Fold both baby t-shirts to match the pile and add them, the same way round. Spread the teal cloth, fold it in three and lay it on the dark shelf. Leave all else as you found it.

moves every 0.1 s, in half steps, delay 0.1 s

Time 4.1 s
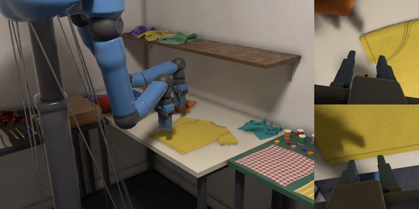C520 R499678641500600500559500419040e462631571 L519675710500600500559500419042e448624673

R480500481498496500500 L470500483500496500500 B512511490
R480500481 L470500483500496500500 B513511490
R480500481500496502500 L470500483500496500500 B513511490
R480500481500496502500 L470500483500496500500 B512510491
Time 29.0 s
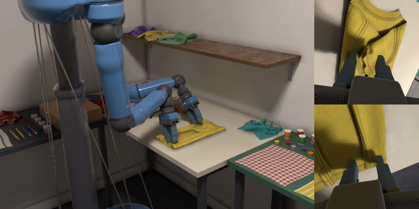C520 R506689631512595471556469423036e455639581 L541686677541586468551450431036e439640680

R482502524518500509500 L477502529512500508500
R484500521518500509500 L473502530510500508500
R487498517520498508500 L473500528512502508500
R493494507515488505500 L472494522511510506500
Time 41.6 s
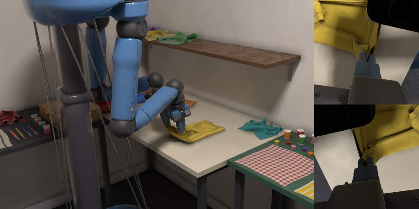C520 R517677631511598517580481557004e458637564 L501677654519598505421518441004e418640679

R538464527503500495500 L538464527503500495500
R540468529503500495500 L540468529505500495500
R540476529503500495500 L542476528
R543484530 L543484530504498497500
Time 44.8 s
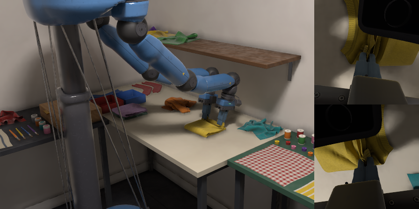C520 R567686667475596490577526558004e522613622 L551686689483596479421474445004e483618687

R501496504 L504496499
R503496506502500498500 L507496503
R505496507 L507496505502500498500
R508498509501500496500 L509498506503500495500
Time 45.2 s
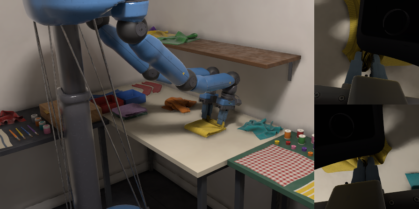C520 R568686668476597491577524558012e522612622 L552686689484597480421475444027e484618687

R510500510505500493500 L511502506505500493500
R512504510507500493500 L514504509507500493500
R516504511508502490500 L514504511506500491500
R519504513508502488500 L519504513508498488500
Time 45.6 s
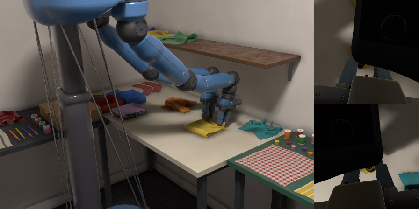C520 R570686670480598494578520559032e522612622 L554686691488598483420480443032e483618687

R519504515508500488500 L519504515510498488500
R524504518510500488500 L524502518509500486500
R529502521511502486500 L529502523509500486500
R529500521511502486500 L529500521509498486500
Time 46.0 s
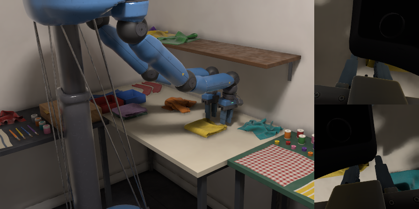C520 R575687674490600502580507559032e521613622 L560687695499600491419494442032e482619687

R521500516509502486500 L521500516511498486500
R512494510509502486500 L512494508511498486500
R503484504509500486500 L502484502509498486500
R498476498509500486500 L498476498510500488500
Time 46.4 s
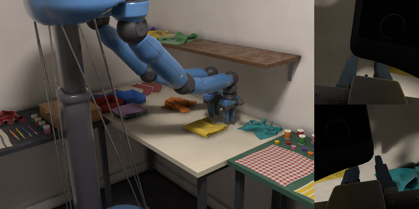C520 R580687677500600509581495558032e520616620 L564687698508600498420505441032e481620686

R498474498510502488500 L498474500508500488500
R500478498507502493500 L500476500506498491500
R500484500503500495500 L500484500
R500490502 L502492500502500498500
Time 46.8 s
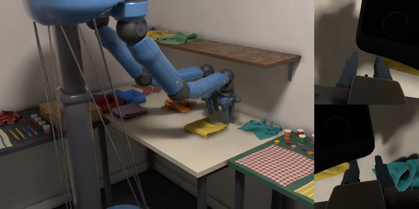C520 R579681677509598515581484557032e514622615 L564681698518598504421517441032e475625684

R500498500
hold
hold
R497496494502502500500 L493496495502500500514
R493492487 L488492490
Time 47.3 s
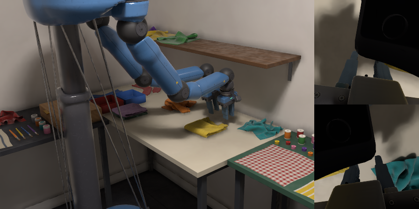C520 R579680677510598515580483557032e513622615 L564680698518598504421517441032e474625684

R487490476502502498500 L480488483504500499500
R481486467504504497500 L475484478506500497500
R478484459504506497500 L470486473506500497500
R475484456504508497500 L468484472506500497500
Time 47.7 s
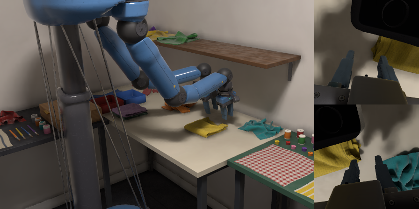C520 R577678672512598517581481555032e509627610 L560678695519598507421520441046e469628681

R475488454504508497500 L468488472506500497500
R474492452504508497500 L472492473504500499500
R474496448502512500500 L474498472
R471498443500514502500 L474502472502500502500
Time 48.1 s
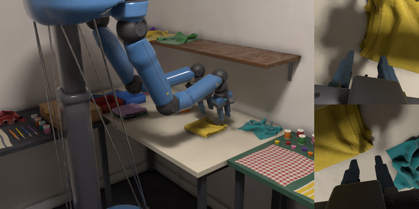C520 R571675661515597519584477549032e500633602 L553675688521597511422524442046e462632678

R467498435499518504500 L474504472
R461498426497522507500 L475504468
R457498417497524507500 L475504466
R454498409497526507500 L475506464
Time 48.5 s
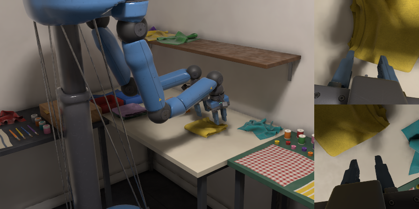C520 R564675647515597517591480537032e491637593 L548676682521597512422524443046e457634676

R453498405497528507500 L477506464502500502500
R451500404497530507500 L477508464
R451500404497530507500 L477508464
R453500405497530507500 L479508465
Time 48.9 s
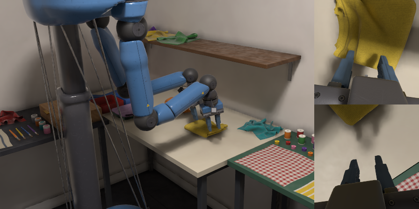C520 R553674626513598513597485517032e478640582 L542678674520597513422524443046e452636674

R454500409498530509500 L479508467
R457500413497528507500 L482508469500500502500
R460500418495526507500 L484506472
R464500428497524507500 L485506474
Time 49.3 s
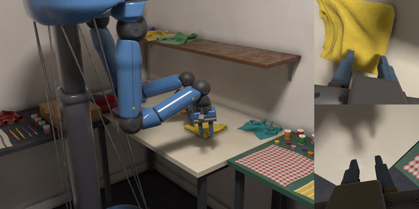C520 R542674606511599509599490494032e463639577 L538679666520597514422524443046e449637672

R470500439497520505500 L488506478
R476500450497516505500 L490506482
R483500465498510502500 L493502487
R490500480498506502500 L497502493
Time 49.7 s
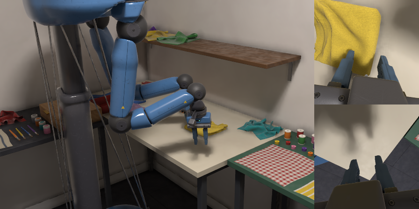C520 R535674592508600506598494479032e455638577 L535681661519597514422524443046e447637671

R496500491498504502500
hold
R500500500
L500498500502500500500
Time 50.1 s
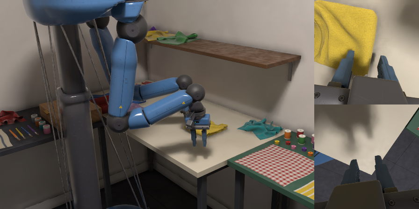C520 R534674589507600505597495476032e453638578 L534681660519597514422524443046e446637671

hold
L500500500500500500500
hold
L500504500
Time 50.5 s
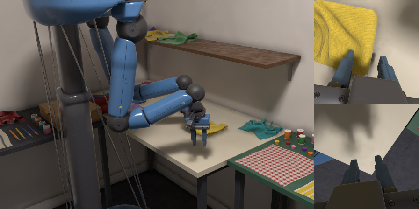C520 R534674589507600505597495476032e453638578 L534681660519597514422524443046e446637671

L500508502
L502516502498500502500
L505524503
L505528503496500503500
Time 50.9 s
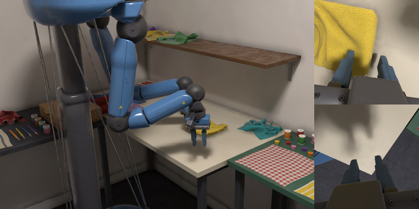C520 R534674589507600505597495476032e453638578 L534683661519597514421523443046e447637671

L505528503496500503500
L507526503498500502500
L505524503498500502500
L502518502498500502500
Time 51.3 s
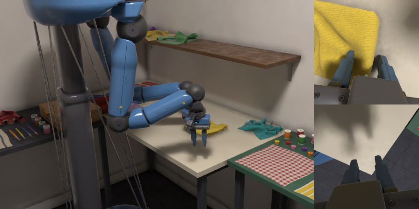C520 R534674589507600505597495476032e453638578 L536690661516598512421520442046e448637671

L502512502
hold
hold
L500502500
L500502502502500500480
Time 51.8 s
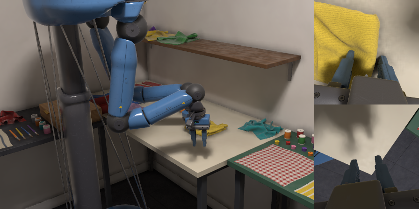C520 R533674589507600505597495476032e453638578 L536692662516598511421519442046e449637671

L507502507508500490500
L514502511513500481500
L514504511511500484500
L507504505
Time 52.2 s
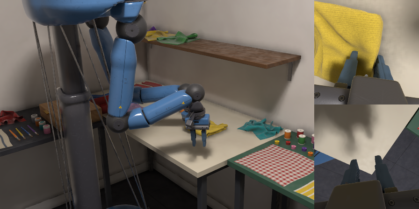C520 R533674589507600505597495476032e453638578 L538692663524596517423529444027e447637671

hold
hold
hold
hold
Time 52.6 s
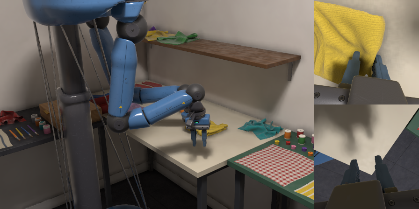C520 R533674589507600505597495476032e453638578 L538692663525595518423530444026e446637671

L509504506510500488490
L514504509518500476490
L512506508513500481490
hold
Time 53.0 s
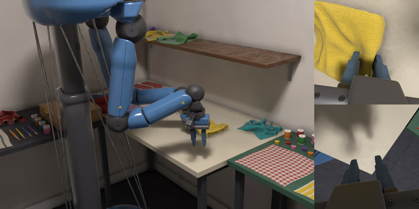C520 R533674589507600505597495476032e453638578 L539692663532592524426540447027e443638671

L507506503500500500491
L505506503500500500491
L505506503502500498491
hold
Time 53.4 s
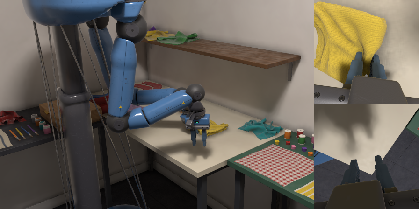C520 R533674589507600505597495476032e453638578 L540692664535590525427543447013e443638671

L500504500500500500495
L498504500498500502495
L498504500498500502495
hold
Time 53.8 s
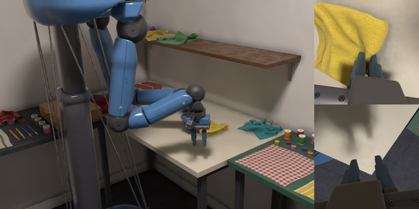C520 R534674589507600505597495476032e454638578 L540692664536590526427544447010e443638671

hold
L498504500
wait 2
R500496500 L498500500
R500488500e498486500 L498492500e500488500
R500474500e498472500 L498478500e500472500
R500462500e498462500 L498464500500500500500e500462500
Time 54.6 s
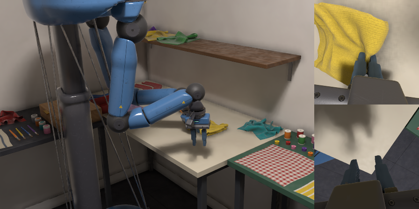C520 R533673589507600505597495476032e453637578 L540692664536590526427544447008e443637671

R500452500e500460500 L498452500e500460500
R500450500e502460500 L500448498e500458500
R500454500e500460500 L500452498e502458500
R500458500e498460500 L500458500e500460500
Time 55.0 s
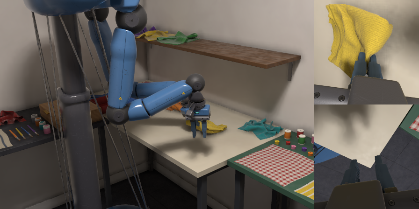C520 R533663589507600505597495476032e454628578 L540681665536590526427544447007e442628671

R500460500e498460500 L500460500e500460500
R500462500e498460500 L500460500e500460500
R500462500e498460500 L500460500e500460500
R500460500e498460500 L500460500e500460500
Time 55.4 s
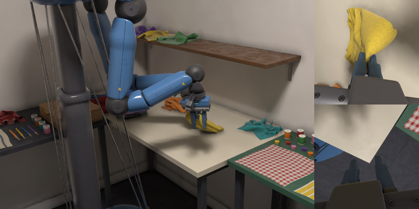C520 R534653589507600505597495476032e454619578 L540672664535590526427544447007e442619671

R500460500e498460500 L500460500e500460500
R500460500e498460500 L500460500e500460500
R500460500e498460500 L500460500e500460500
R500466500e496458499 L500464500e500460500
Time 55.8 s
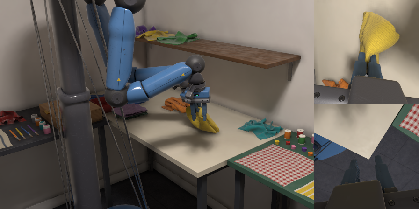C520 R534645589507600505597495476032e454610578 L540664664535590526427544447007e443610671

R500476500e494462499 L500476500e500464500
L498490500
hold
hold
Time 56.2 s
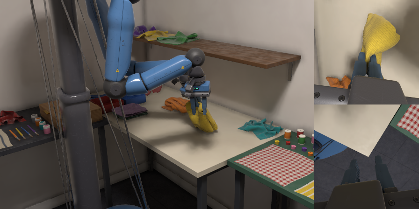C520 R534639589507600505597495476032e453603578 L540658664535590526427544447007e443603671

hold
hold
hold
L500498500
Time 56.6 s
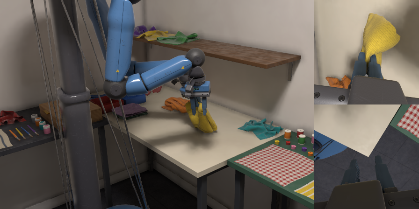C520 R534639589507600505597495476032e453603578 L540658665535590526427544447007e442603671

hold
hold
hold
hold
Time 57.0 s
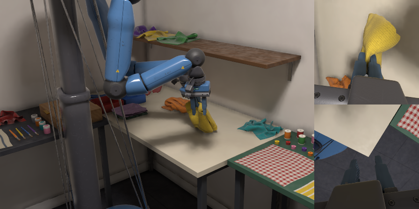C520 R534639589507600505597495476032e453603578 L540658665535590526427544447007e442603671

hold
L496496501498496500500
L492490502494492503500
L487484505491486506500
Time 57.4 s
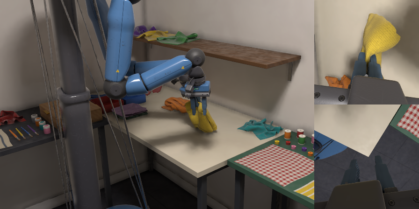C520 R534639589507600505597495476032e453603578 L540657665534590525428543445007e442603672

L483480505489482506500
L477476507487478507500
L475474507483474507500
L475472509483474509500
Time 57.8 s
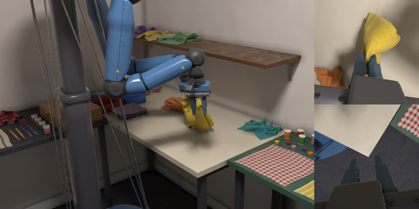C520 R534639589507600505597495476032e453603578 L535653666526594521436533431007e442603672

L475472509483476509500
L477476507485476507500
L479480506487478507500
L485484505491486506500
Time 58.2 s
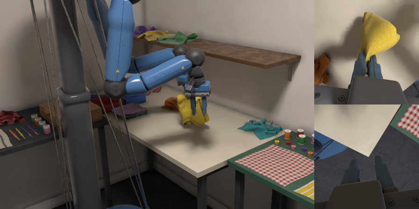C520 R534639589507600505597495476032e453603578 L530647668517598513448521417007e442603673

L490488502495492505500
L496494501496494503500
hold
hold
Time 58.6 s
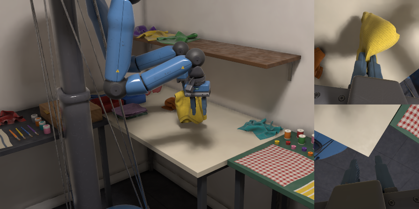C520 R534639589507600505597495476032e453603578 L528645668514598510453516413007e443603674

hold
hold
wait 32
L498498502498494500500
L499496504498486498500
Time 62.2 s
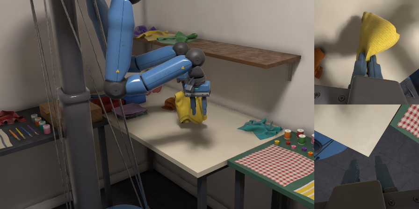C520 R534639589507600505597495476032e453603578 L528645668514599510453516413007e443603674

L498494509498478498500
L496494511496474499500
L496494511496472499500
L496494511496472499500
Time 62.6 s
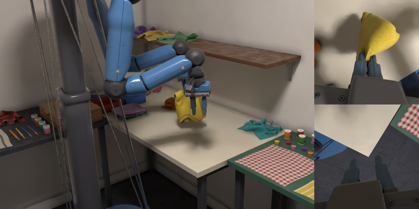C520 R534639589507600505597495476032e453603578 L528644670513599510469514406007e443603674

L496492513496472499500
L497492515496470499500
L497492517496468499500
L496492519496466499500
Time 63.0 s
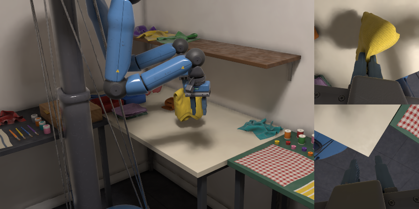C520 R534639589507600505597495476032e453603578 L527642673512599509492511401007e443603675

L496494519495466497500
L496494519495466497500
L496492519496466499500
L496492519496466499500
